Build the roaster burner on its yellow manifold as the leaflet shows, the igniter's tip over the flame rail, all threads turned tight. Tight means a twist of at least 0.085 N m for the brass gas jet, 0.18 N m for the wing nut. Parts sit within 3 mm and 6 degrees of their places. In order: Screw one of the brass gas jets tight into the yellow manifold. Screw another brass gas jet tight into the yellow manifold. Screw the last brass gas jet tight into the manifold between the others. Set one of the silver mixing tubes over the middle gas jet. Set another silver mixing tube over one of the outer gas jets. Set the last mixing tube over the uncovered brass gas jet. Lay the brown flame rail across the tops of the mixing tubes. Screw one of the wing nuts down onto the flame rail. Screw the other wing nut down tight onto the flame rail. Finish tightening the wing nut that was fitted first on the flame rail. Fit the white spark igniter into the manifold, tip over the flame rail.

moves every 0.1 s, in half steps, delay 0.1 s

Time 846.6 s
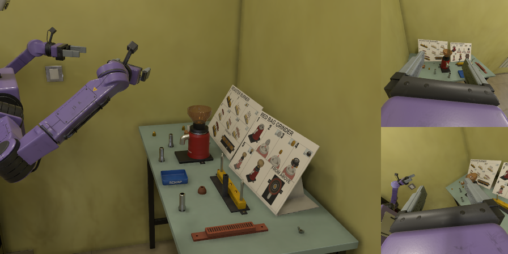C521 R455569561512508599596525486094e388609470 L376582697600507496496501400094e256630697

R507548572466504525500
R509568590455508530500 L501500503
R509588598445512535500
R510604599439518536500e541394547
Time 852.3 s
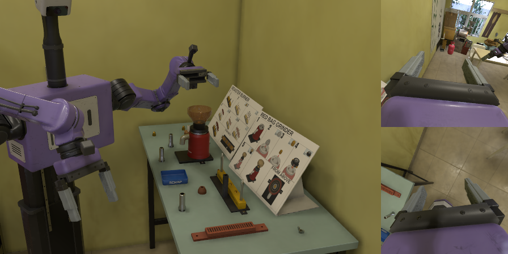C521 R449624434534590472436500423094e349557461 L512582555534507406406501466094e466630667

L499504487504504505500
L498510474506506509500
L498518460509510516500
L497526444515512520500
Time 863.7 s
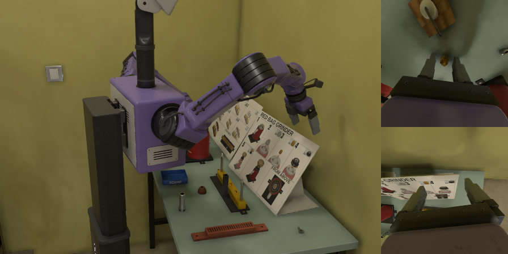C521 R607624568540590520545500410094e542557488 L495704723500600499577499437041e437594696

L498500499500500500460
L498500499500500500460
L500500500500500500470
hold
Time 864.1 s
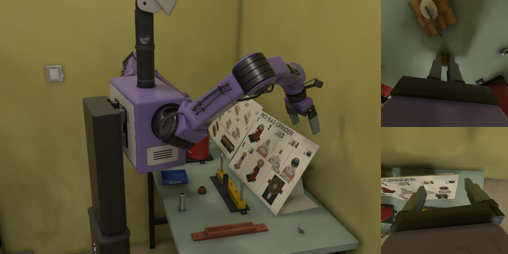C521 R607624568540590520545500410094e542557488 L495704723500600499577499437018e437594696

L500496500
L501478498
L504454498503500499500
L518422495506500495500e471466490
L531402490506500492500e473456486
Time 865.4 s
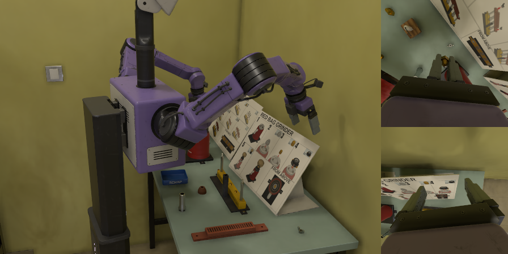C521 R607624568540590519544500410094e542557488 L521663710517598511576494436018e436576690

L590434414508502484500
L583446402507502483500
L576460392504502483500e546462478
L567472384503502485500
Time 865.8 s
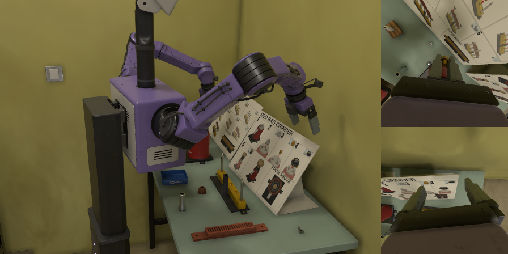C521 R607624568540590519544500410094e542557488 L536653695526595515575490434018e444569687

L560486376502502487500
L554498370500504486500
L549510367497504486500
L544518368496502488500
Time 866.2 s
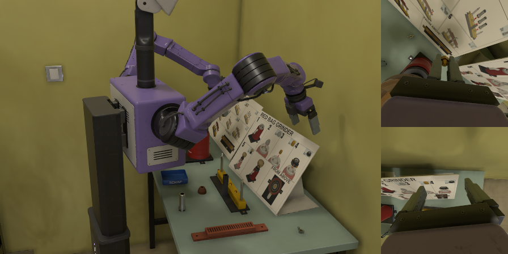C521 R607624568540590519544500410094e542557488 L546652673533593516573485433018e454564682

L539524367493502488500
L537530368491502489500
L535536367491502489500e582496464
L534540368490500490500e587502457
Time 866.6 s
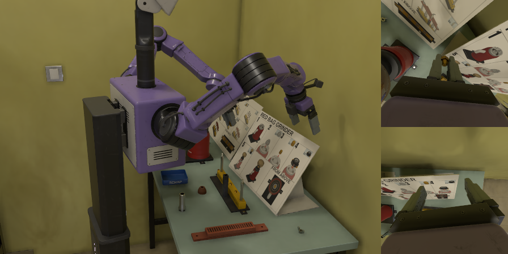C521 R607624568540590519544500410094e542557488 L552657651539591512571479433018e467562677

L529544368487500494500e589508454
L527546368486500495500
L519548368486500500500
L515548368488500504500
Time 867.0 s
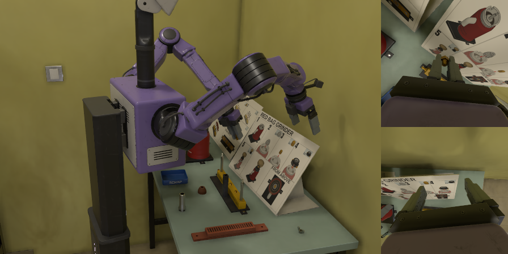C521 R607624568540590519544500410094e542557488 L556664628541591506571472435018e483564669

L508548367489498509500
L501548367491498513500
L491548368492498519500
L483546368493500524500e573540421
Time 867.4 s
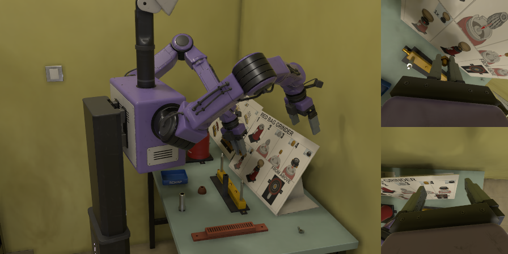C521 R607624568540590519544500410094e542557488 L557672606534594502574474438018e497570658

L476544368495500533500
L471544372495500535500
L471542386497498537500
L472538406498498535500
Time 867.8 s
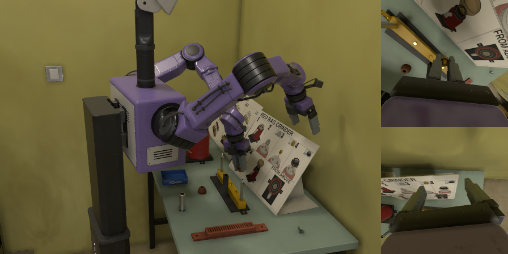C521 R607624568540590519544500410094e542556488 L552680584515599500578488438018e508579644

L479532435500500529500
L484524463500500522500
L491516484499500512500
hold
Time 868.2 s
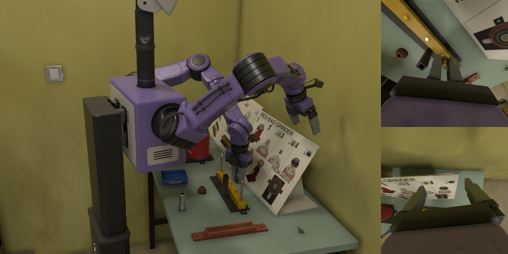C521 R607624568540590520544500410094e542556488 L550685576501600500579499439018e512585637

hold
hold
hold
hold
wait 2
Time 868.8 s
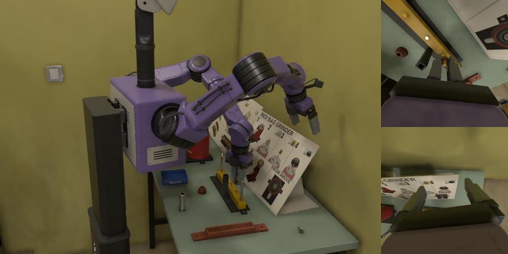C521 R607624568540590520545500410094e542556488 L549685575500600500579500439018e512586637

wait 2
L496508499
L492518502
L490530500
L494534501
L497532501
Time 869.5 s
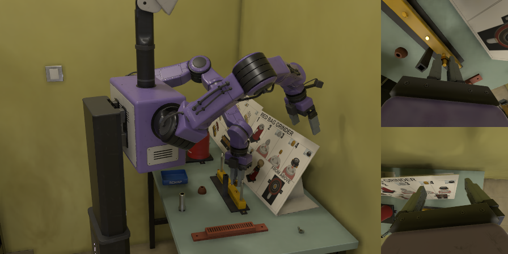C521 R607624568540590520545500410094e542556488 L548688576500600500579500439018e513588636

L500526500
L500518500500500500500
L500514500
hold
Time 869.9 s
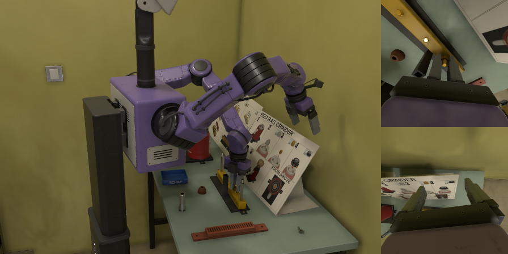C521 R607624568540590520545500410094e542556488 L548693575500600500579500439018e513591635

hold
hold
L500500500500544500500
L500500500500588500500
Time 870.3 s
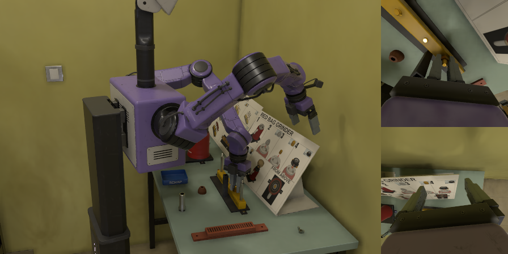C521 R607624568540590520545500410094e542556488 L548693575500600500579500438018e513591635

L500500500500622500500
L500500500500630500500e499498497
L500500500500632500500
L499500502500634500500
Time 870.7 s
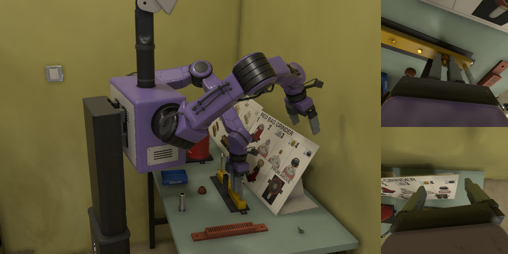C521 R607624568540590520545500410094e542557488 L548693575500600500523500403018e513591635

L499500502500634500500
L499500502500634500500
L499500502500634500500
L499500502500634500500e501498496
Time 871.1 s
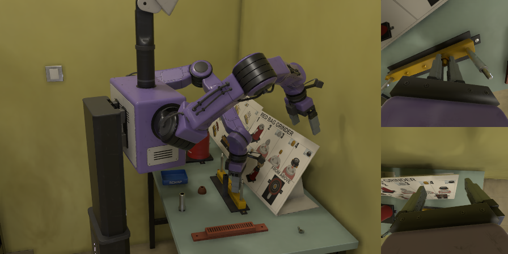C521 R607624568540590520545500410094e542557488 L548694575500600500447500415018e513592636

L499500502500632500500
L499500502500632500500
L499500502500634500500
L501500503500634500500
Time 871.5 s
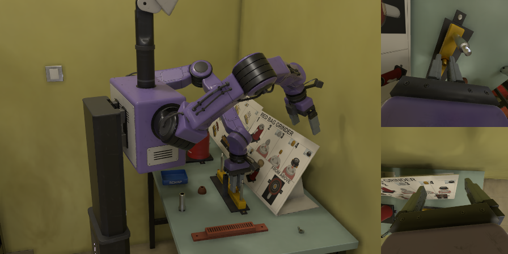C521 R607624568540590520544500410094e542557488 L548694575500600500403500477018e513592636

L501500503500634500500
L501500503500634500500
L501500503500634500500e499496497
L501500503500634500500
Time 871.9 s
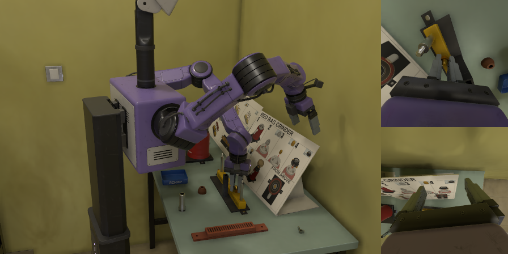C521 R607624568540590520545500410094e542557488 L548694575500600500415500553018e513592636

L502500501500632500500
L502500501500632500500
L502500501500634500500
L502500501500634500500
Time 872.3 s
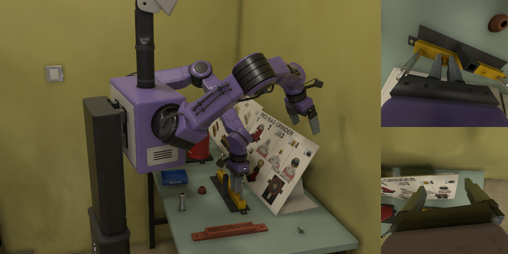C521 R607624568540590520545500410094e542557488 L548694575500600500477500597018e514592636

L502498501500634500500
L502498501500626500500e499494497
L502498501500590500500
L502498501500548500500
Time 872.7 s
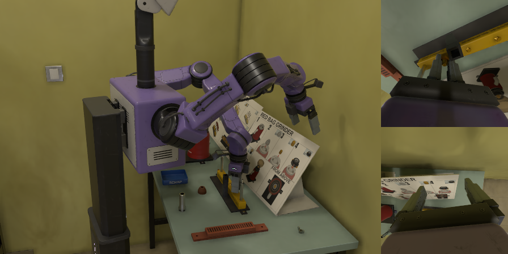C521 R607624568540590520545500410094e542557488 L548694575500600500551500586018e513592636

hold
hold
hold
L502498501500500500510
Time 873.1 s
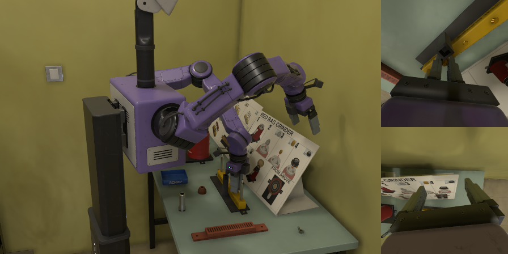C521 R607624568540590520545500410094e542557488 L548694575500600500562500579018e514592636

L502498501500500500509
hold
L498500499
L498500499500492500500
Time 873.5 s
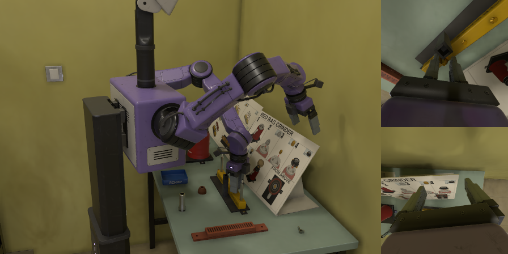C521 R607624568540590520545500410094e542557488 L548693576500600500562500579027e513592636

L498500499500456500500
L500500500500414500500
L500500500500382500500
L500500500500370500500
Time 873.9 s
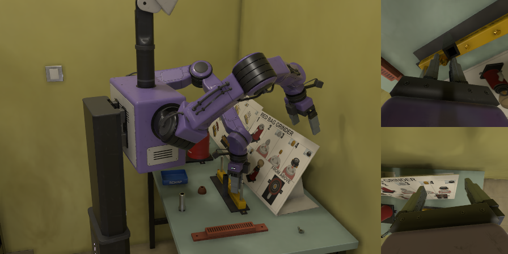C521 R607624568540590520545500410094e542557488 L548694576500600500527500596027e514592636

L499500502500366500500e499496497
L499500502500366500500
L500500500500366500500
L498500499500368500500
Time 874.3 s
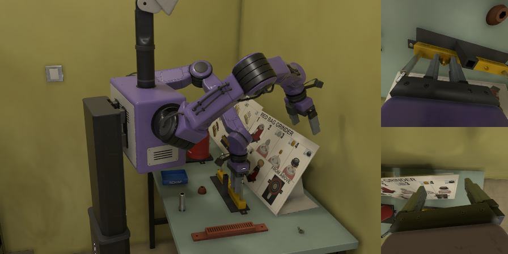C521 R607624568540590520545500410094e542557488 L548694576499600500451500587027e513592636

L500500500500368500500
L500500500501368498500
L500500500501366498500
L498500499500366500500e499494497
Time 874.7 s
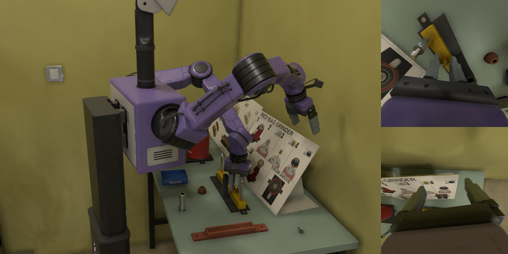C521 R607624568540590520545500410094e542557488 L548694576500600500407500537027e514592636

L498500499500366500500
L500500500500366500500
L500500500501368498500
L499500502501368498500
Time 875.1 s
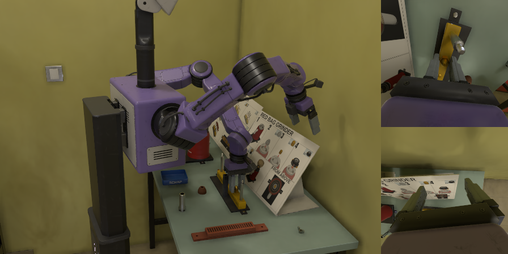C521 R607624568540590520544500410094e542556488 L548694575499600500413500451027e514592635

L499500502500368500500
L500500500498366499500e499496497
L500500500498366499500
L500498500501366498500
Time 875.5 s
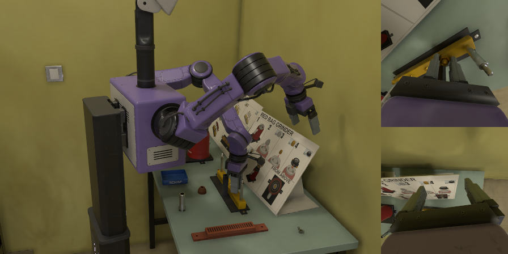C521 R607624568540590520545500410094e542557488 L548694575500600500472500404027e513591635

L500498500500366500500
L500498500500366500500
L500500500500368500500
L499500502500368500500e501496496
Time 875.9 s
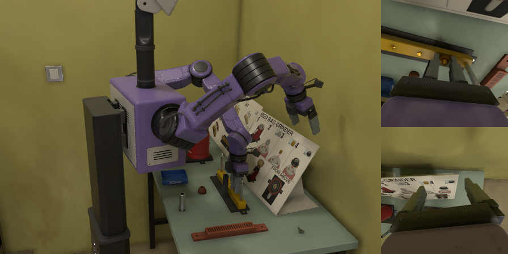C521 R607624568540590520545500410094e542557488 L548694575500600500548500412027e513591636

L500500500500368500500
L500500500500370500500
L500500500500394500500
L500500500500424500500
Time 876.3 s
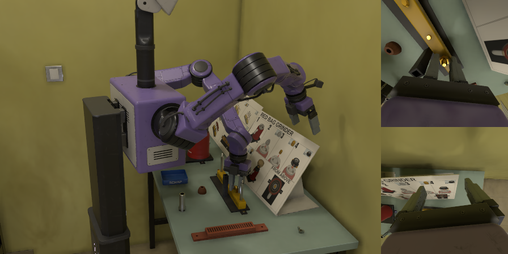C521 R607624568540590520544500410094e542557488 L548694575500600500595500468027e513591635

L500500500500458500500
hold
hold
hold
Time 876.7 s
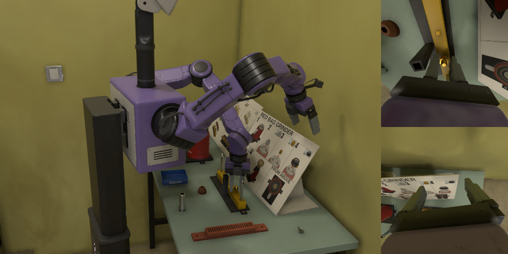C521 R607624568540590520545500410094e542557488 L548694575500600500599500486027e513591635

hold
L499500502500500500473
hold
hold
hold
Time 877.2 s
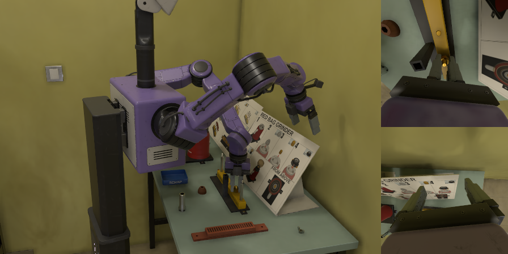C521 R607624568540590520544500410094e542557488 L548694575500600500599500486018e513591635

L500500500500524500500
L500500500500566500500
L500500500500608500500
L500500500500630500500e499498497
L500500500500636500500
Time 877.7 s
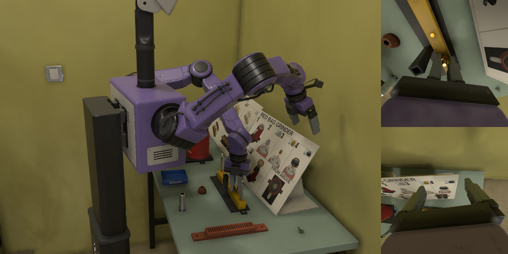C521 R607624568540590520545500410094e542557488 L548694575500600500586500449018e513591635

L500500500500636500500
L500500500500636500500
L500500500500638500500
L499500502500638500500
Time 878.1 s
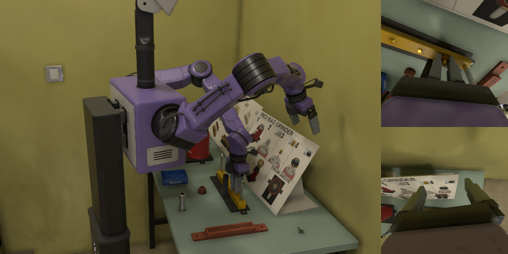C521 R607624568540590520545500410094e542557488 L548694575500600500523500403018e513591635

L499500502500638500500e500498500
L499500502500636500500
L499500502500636500500
L499500502500636500500
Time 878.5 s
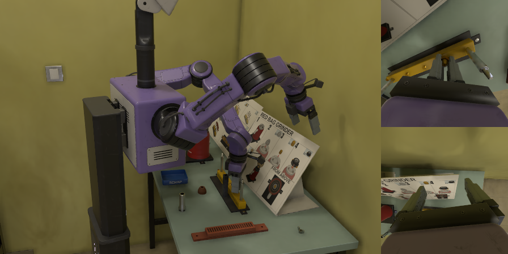C521 R607624568540590520544500410094e542556488 L548694575500600500446500416018e513591636

L499500502500638500500
L499498502500638500500
L499498502500638500500e499496497
L499498502500636500500
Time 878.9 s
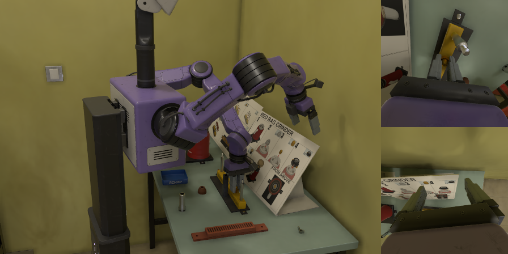C521 R607624568540590520544500410094e542557488 L548694575500600500404500471018e514592636

L501498503500636500500
L501498503500636500500
L501498503500638500500
L501498503500638500500
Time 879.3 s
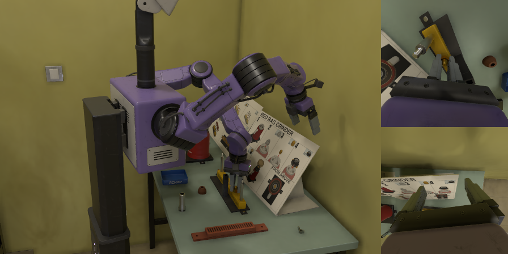C521 R607624568540590520545500410094e542557488 L548694575500600500418500557018e513592636

L502498501500638500500
L502498501500636500500e501496496
L502498501500636500500
L502498501500636500500
